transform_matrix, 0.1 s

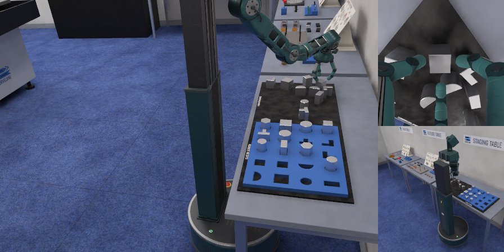R 409 412 911, 0 0 -100, 36 -93 0, 54, tips 0 -35 152, 31 18 152, -30 18 152. Base. Camera 363 -1426 1708, -32 79 -51, 94 32 -10
matrix: 0.934 0.357 0.002 0.409 0.357 -0.934 -0.004 0.412 0.000 0.004 -1.000 0.911; gripper: 0.054; thumb: 0.000 -0.035 0.152; index: 0.031 0.018 0.152; middle: -0.030 0.018 0.152
base: 0.000 0.000 0.000

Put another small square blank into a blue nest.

matrix: 0.931 0.364 0.002 0.409 0.364 -0.931 -0.004 0.413 0.000 0.005 -1.000 0.898; index: 0.030 0.017 0.152; middle: -0.031 0.018 0.152
